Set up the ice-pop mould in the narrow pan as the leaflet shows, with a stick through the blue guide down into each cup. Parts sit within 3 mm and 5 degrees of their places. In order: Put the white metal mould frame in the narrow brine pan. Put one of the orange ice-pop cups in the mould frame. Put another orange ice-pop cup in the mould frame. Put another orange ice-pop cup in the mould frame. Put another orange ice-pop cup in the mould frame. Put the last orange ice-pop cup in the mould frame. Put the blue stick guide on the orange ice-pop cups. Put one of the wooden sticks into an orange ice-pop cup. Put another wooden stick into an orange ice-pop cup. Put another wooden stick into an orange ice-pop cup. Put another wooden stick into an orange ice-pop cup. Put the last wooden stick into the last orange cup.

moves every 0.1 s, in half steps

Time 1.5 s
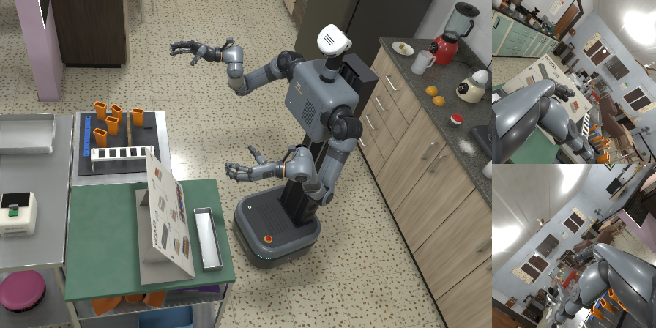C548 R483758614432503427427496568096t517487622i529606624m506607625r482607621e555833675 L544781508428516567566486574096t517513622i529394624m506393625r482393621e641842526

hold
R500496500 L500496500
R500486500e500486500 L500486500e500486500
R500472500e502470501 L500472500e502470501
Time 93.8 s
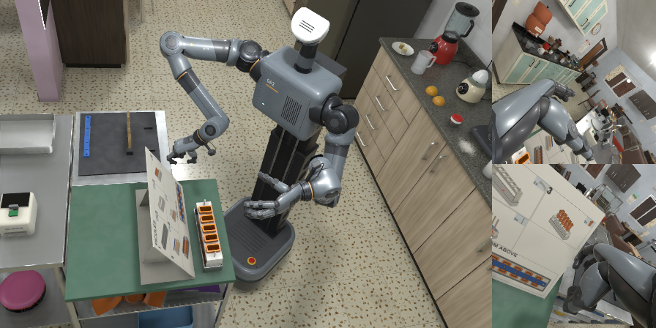C548 R493827536500600501400500494020t517521607i526572608m506544574r487540566e473741603 L550747446408516536534486593096t517513622i529394623m506393625r482393621e633808499

R420508579t500499500i500500499m500500501r500500501e507468602
R415506573500502500500i500502501m500500501r500500502e517472601
R412506567m500500502r500500502e523474593
R407508561500502500500e525472580
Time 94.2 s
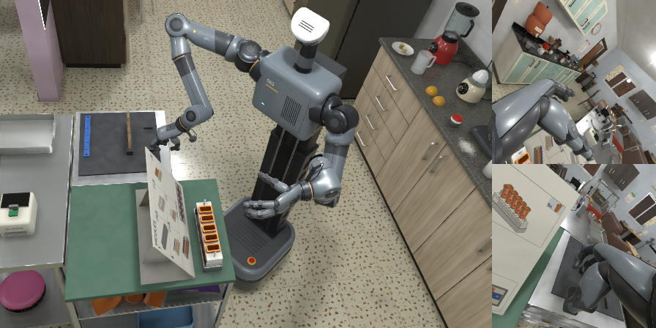C548 R476829550500600501400500495022t517520607i526573609m506544575r487540567e476734625 L550746446408516536534486593096t517513622i529394623m506393625r482393621e633808499

R403508557
R400506551499502501500
R398506546499504501500
R398506543
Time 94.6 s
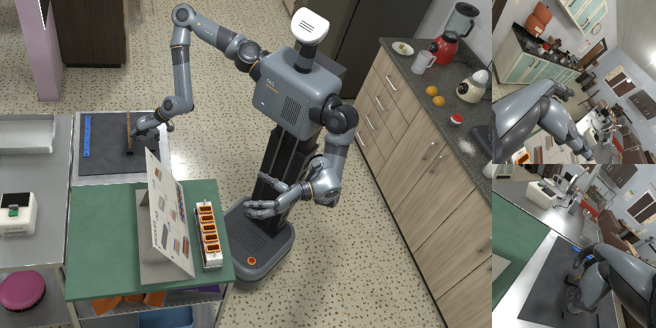C548 R452831562499600501400499497022t517520607i526573609m506544575r487540567e481730637 L550746446408516536534486593096t517513622i529394623m506393625r482393621e633808499

R398506543
R398504543
R396504544500502500500
R398506543e497498494
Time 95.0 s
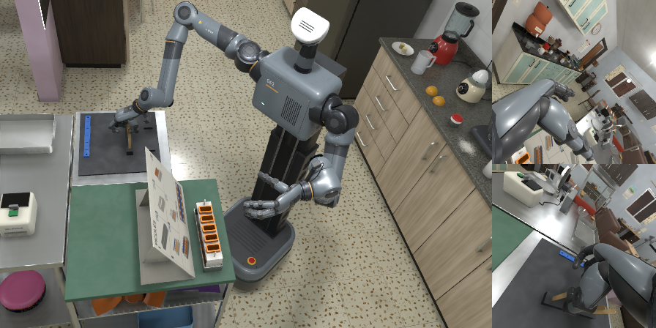C548 R429832572500600501400500498022t517520607i526573609m506544575r487540567e483730640 L550746446408516536534486593096t517513622i529394623m506393625r482393621e633808499

R398506543499502501500
R399504541
R399508544
R399512541499502501500
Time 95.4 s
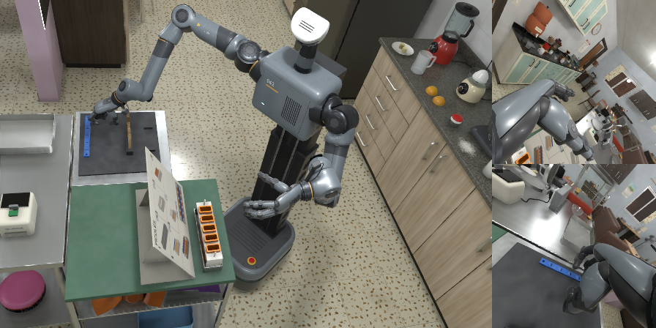C548 R410834580500600500400500498022t517520607i526573609m506544575r487540567e481731637 L550747446408516536534486593096t517513622i529394623m506393625r482393621e633808499

R402522541
R411542536501502501500e476536451
R422564531501502501500e473554438
R444580519e480568443 Le500500500
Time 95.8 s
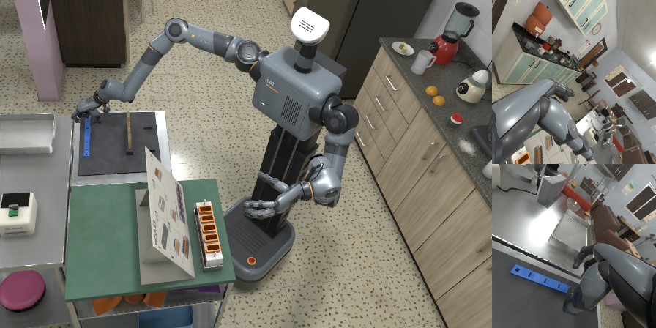C548 R388845589500600500400500500022t517520607i526573609m506544575r487540567e476739627 L550747446408516536534486593096t517513622i529394623m506393625r482393621e633808499

R468590513e486580450
R487578507
R497560503
R503534500
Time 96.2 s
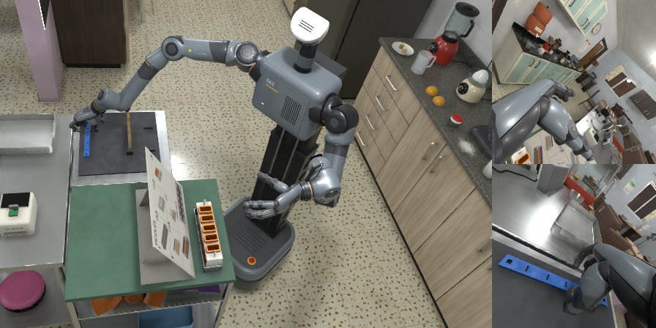C548 R386859590500600500400500500022t517520607i526573609m506544575r487540567e475753618 L550747446408516536534486593096t517513622i529394623m506393625r482393621e633808499

hold
hold
hold
R500504500
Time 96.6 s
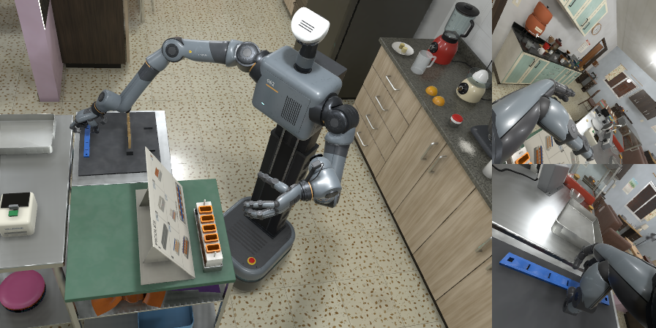C548 R386860590499600500400499500022t517520607i526573609m506544575r487540567e475755618 L550747446408516536534486593096t517513622i529394623m506393625r482393621e633808499

R500508500
R500510500
R500510500
R501510499501502501500
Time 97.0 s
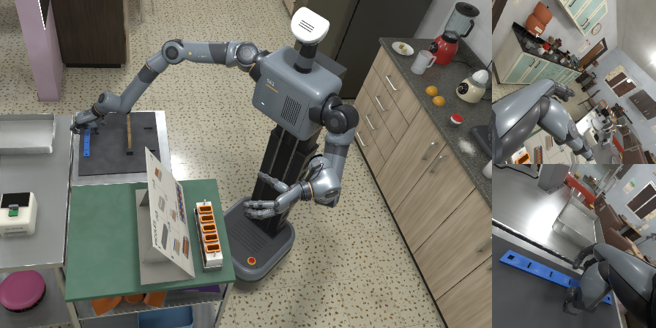C548 R386862590499600500400499500022t517520607i526573609m506544575r487540567e475757617 L550747446408516536534486593096t517513622i529394623m506393625r482393621e633808499

R503510500
R503510500
R500510500
R500510500
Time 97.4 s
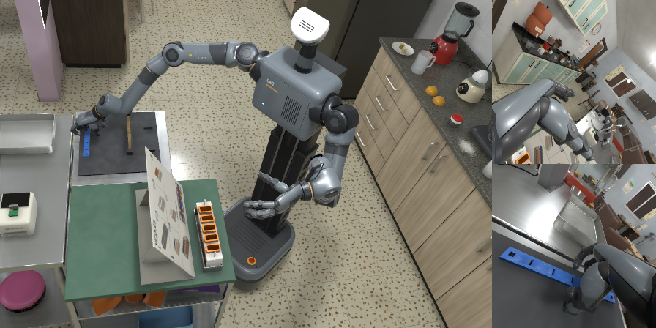C548 R386865590499600501400499501022t517520607i526573609m506544575r487540567e475759617 L550747446408516536534486593096t517513622i529394623m506393625r482393621e633808499

R500508500
R500508500
R500510500
R500510500
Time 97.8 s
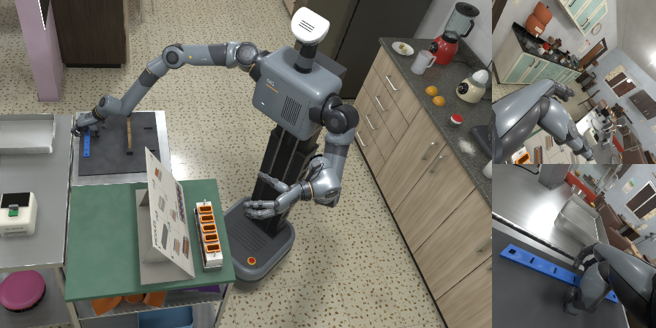C548 R386866590499600501400499501022t517520607i526573609m506544575r487540567e476761616 L550747446408516536534486593096t517513622i529394623m506393625r482393621e633808499

R500500500
hold
Rt500499501
hold
hold
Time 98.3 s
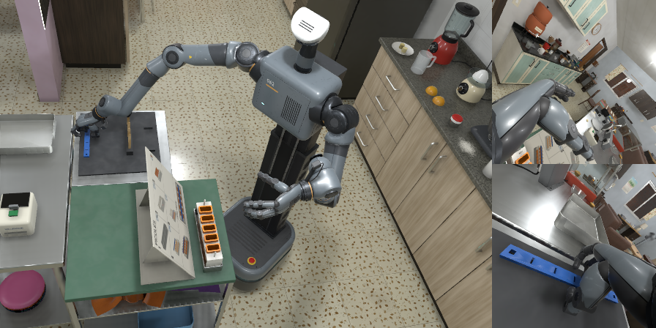C548 R386866590499600501400499501022t517520608i526573609m506544575r487540567e476761616 L550747446408516536534486593096t517513622i529394623m506393625r482393621e633808499

hold
Rt500501500i500498500
Rt500505500i500495500
hold
Ri500495500
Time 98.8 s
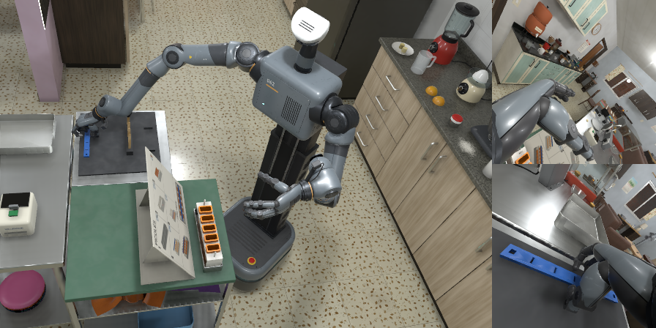C548 R386866590499600501400499501016t517524608i526568609m506544575r487540567e476761616 L550747446408516536534486593096t517513622i529394623m506393625r482393621e633808499

Rt500502500i500495500
Ri500495500
Rt500502500i500495500
Rt500503500i500495500
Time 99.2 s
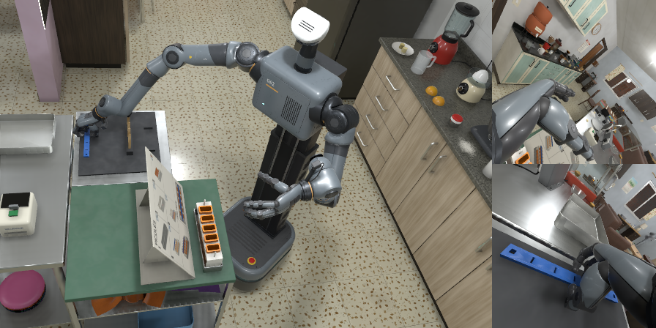C548 R386866590499600501400499501011t517526607i525562609m506544575r487540567e476761616 L550747446408516536534486593096t517513622i529394623m506393625r482393621e633808499

Rt500504500i500495500
Rt500499500i500499500
Rt500502499i500497498m500500499r500500499
R500502500t501505498i500495496m500500497r500500497
R500504500t501508497i500494496
Rt501506498m500500497r500500497
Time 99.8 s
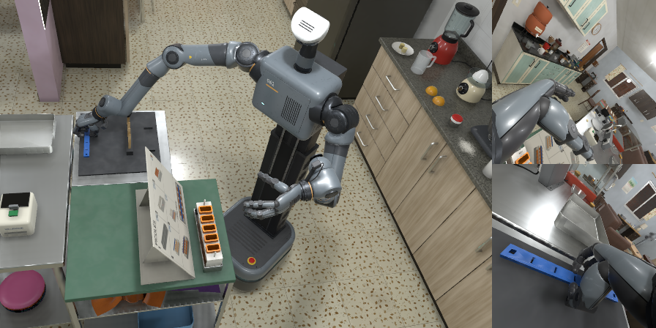C548 R386866590499600501400499501008t517528607i525561609m506544573r487540565e476761616 L550747446408516536534486593096t517513622i529394623m506393625r482393621e633808499

Rt500506498i499492497m500500497r500500497
R500504500m500500497r500500497
Rm500500497r500500497
hold
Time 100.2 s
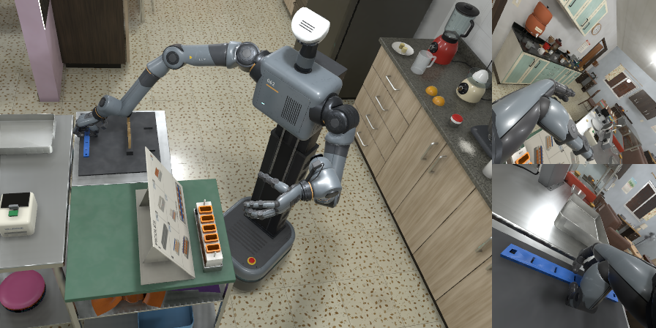C548 R386866590499600501400499501008t517529607i525561609m506544568r487540560e476761616 L551746446408516536534486593096t517513622i529394623m506393625r482393621e633808499

Rt501506498m500500497r500501497
hold
Rm500500497r500501498
hold
Rm500501498r500501499
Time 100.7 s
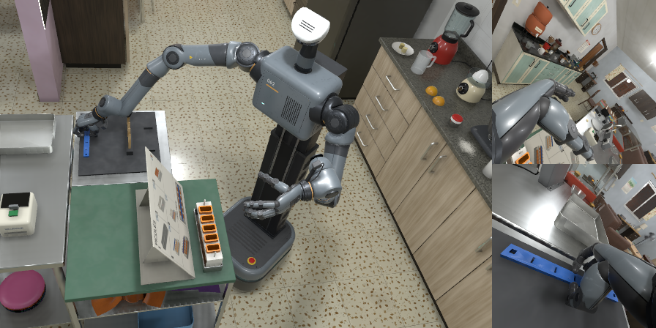C548 R386866590499600501400499501008t517529607i525561609m506544564r487542557e476761616 L551747446408516536534486593096t517513622i529394623m506393625r482393621e633808499

hold
R500502500
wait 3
R500480500
R501454501
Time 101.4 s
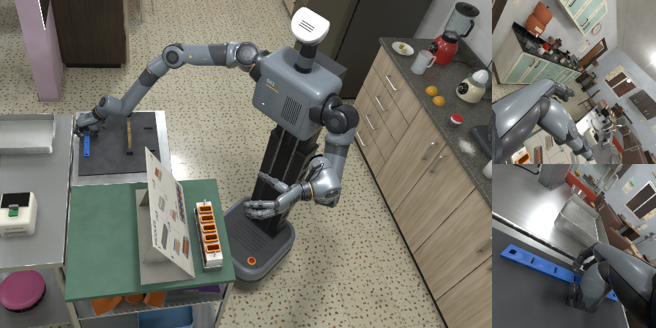C548 R386866590499600501400499501008t517529607i525561609m506545564r487542557e476759617 L550747446408516536534486593096t517513622i529394623m506393625r482393621e633808499

R499424501
R501404501
R506392500
R511390500e511414539
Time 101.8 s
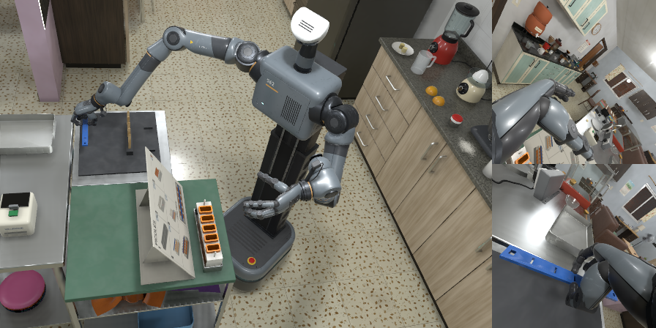C548 R386846590498600501400498501008t517529607i525561609m506545564r487542557e476744625 L550746446408516536534486593096t517513622i529394623m506393625r482393621e633808499

R526396498
R545406496
R570428493
R591450492
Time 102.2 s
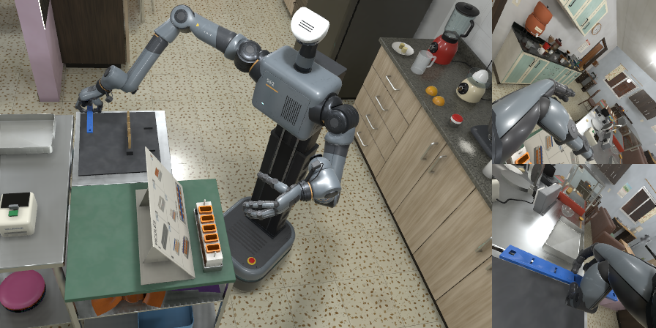C548 R395826589498600501400498501008t517529607i525561609m506545564r487542557e481729637 L550747446408516536534486593096t517513622i529394623m506393625r482393621e633808499

R604474489
R608492487
R611506487
R610508486
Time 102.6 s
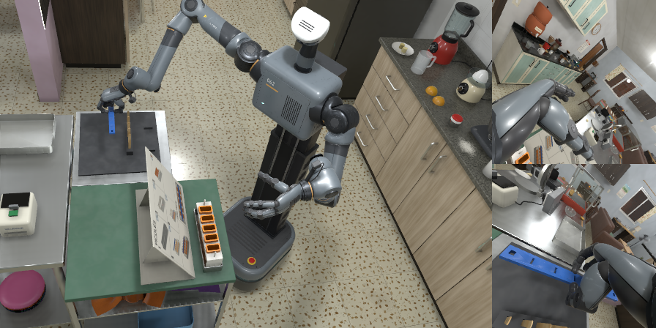C548 R415823587498600501400498501008t517529607i525561609m506545564r487542557e489725648 L550746446408516536534486593096t517513622i529394623m506393625r482393621e633808499

R610508486
R610506483
R609508476
R606508467499498499500
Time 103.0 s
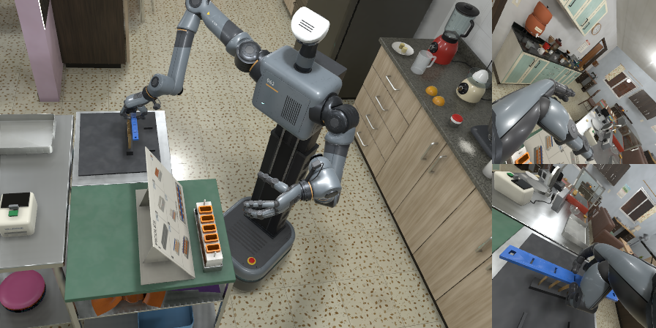C548 R442824583498600500400498501008t517529607i525561609m506545564r487542557e493723652 L550746446408516536534486593096t517513622i529394623m506393625r482393621e633808499

R602508457
R594508451
R567506460
R539504472
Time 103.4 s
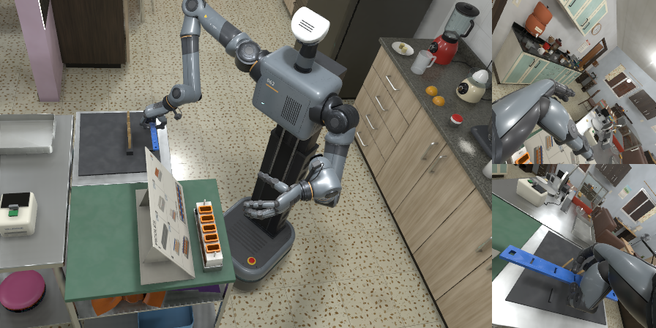C548 R461825574498600500400498500008t517529607i525561609m506545564r487542557e490725649 L550747446408516536534486593096t517513622i529394623m506393625r482393621e633808499

R526502478t502506498i499491495r500501499
R525502480
R525502477e483502475
R526502476e479492462
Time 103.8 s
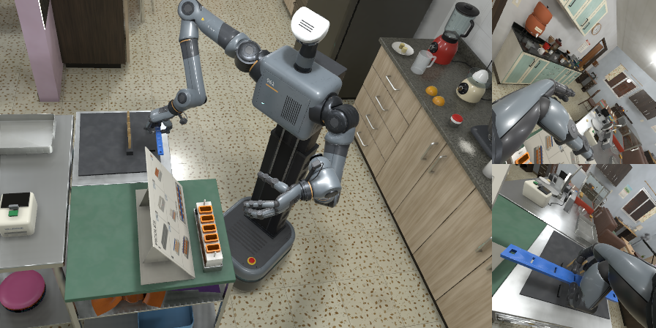C548 R467826569499600500400499500008t517528607i525561609m506545564r486543556e486727644 L550746446408516536534486593096t517513622i529394623m506393625r482393621e633808499

R534502463e470478438
R548504442e457464395
R554502426e458470372
R556504416e467500378
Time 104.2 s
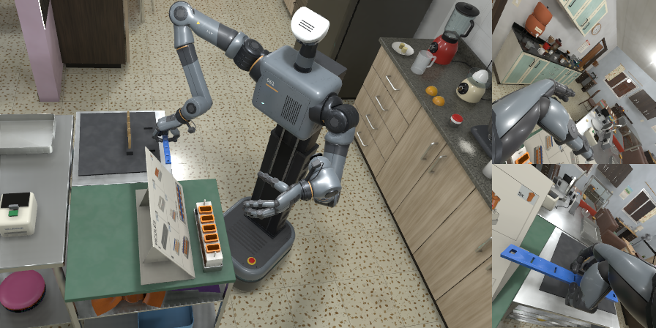C548 R475826560498600500400498500008t517528607i525561609m506545564r486543556e478722624 L550746446408516536534486593096t517513622i529394623m506393625r482393621e633808499

R559506407e473534391
R557506406e478552406
R557504406499498499500e488556410
R557504406
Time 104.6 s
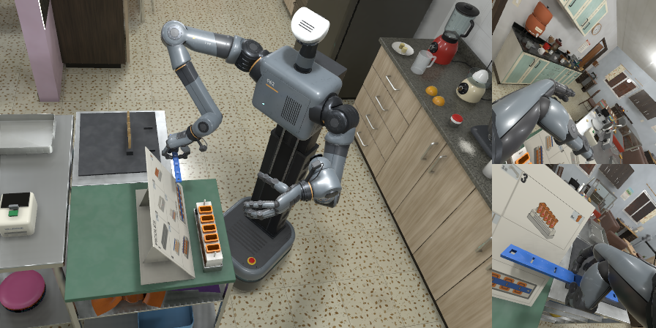C548 R488828537499600500400499500008t517528607i525561609m506545564r486543556e474731602 L550746446408516536534486593096t517513622i529394623m506393625r482393621e633808499

R557504406
R557504406
R557504406e529522399
R556504405e536522404
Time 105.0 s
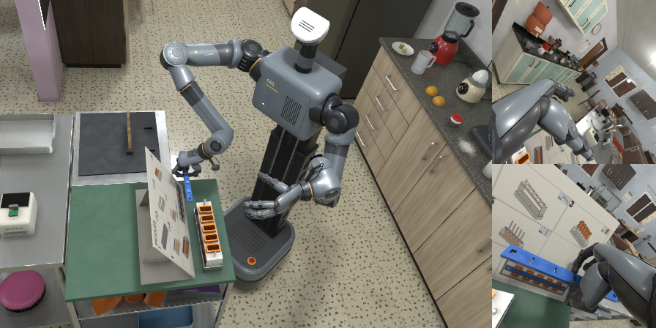C548 R501829517499600500400499499008t517528608i525561609m506545564r486543556e478737579 L550747446408516536534486593096t517513622i529394623m506393625r482393621e633808499

R555504406e542522410 Le500500500
R556504407e549522414
R557504406
R556504407
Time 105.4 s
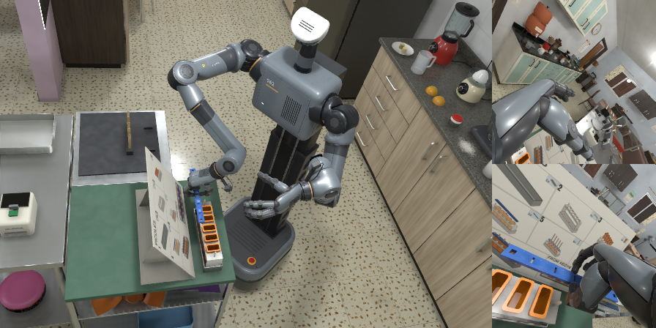C548 R513830496499600501400499499008t517528608i525561609m506545564r486543556e488743560 L550747446408516536534486593096t517513622i529394623m506393625r482393621e633808499

R555504409
R553504410e570522435
R547508421e570518443
R532518446497498500500
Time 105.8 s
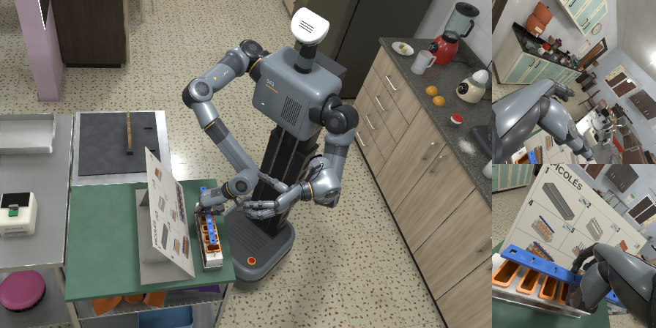C548 R525832477499600501400499499008t517528608i525561609m506545564r486543556e503748546 L550747446408516536534486593096t517513622i529394623m506393625r482393621e633808499

R517524471
R503516492
hold
hold
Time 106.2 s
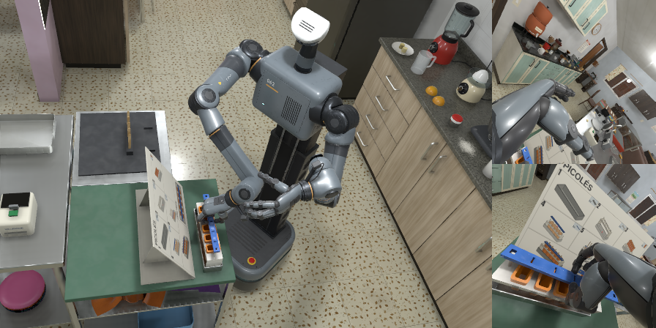C548 R527835473499600500400499499008t517528608i525561609m506545564r486543556e507751544 L550747446408516536534486593096t517513622i529394623m506393625r482393621e633808499

hold
R500502497
R499506496497498500500
R497508497
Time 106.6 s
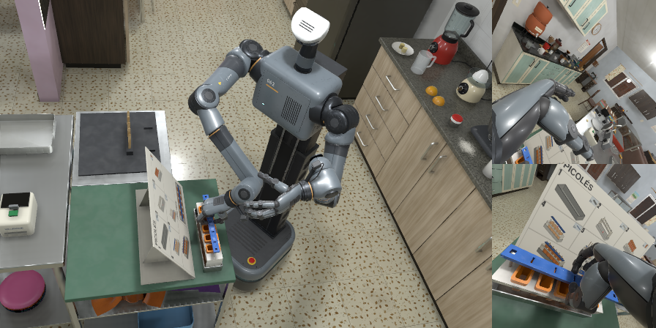C548 R527836473499600499400499498008t517528608i525561609m506545564r486543556e507751544 L551747446408516536534486593096t517513622i529394623m506393625r482393621e633808499

R497506500
R500508500
R500508500
R500510500
